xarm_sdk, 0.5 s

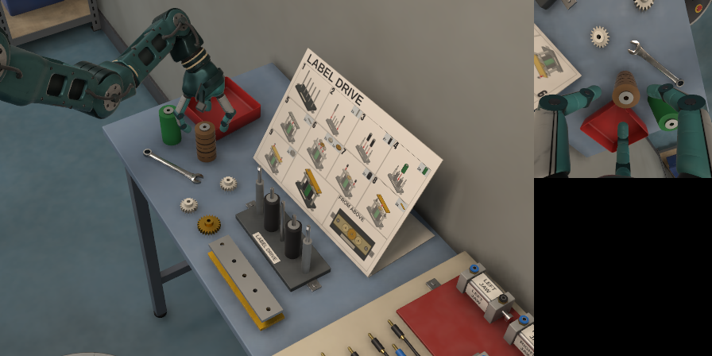R 554 171 117, 1 0 -100, -44 90 0, 75, tips 0 -45 152, 41 24 152, -39 22 152. Base. Camera -37 -922 1263, 39 56 -74, 82 -57 1
arm.set_servo_cartesian([553.8, 171.1, 116.9, -179.9, 0.3, -153.7])
arm.set_gripper_position(432)
arm.move_thumb(0.0, -44.9, 152.1)
arm.move_index(41.5, 23.9, 152.2)
arm.move_middle(-38.7, 22.3, 152.3)
base.move(0.0, 0.0, 0.0)

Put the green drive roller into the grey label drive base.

arm.set_servo_cartesian([520.3, 246.6, 132.3, -179.9, 0.1, -153.7])
arm.set_gripper_position(425)
arm.move_thumb(0.0, -45.0, 152.1)
arm.move_index(39.7, 23.3, 152.2)
arm.move_middle(-39.0, 22.4, 152.3)
base.move(0.1, 0.0, 0.0)
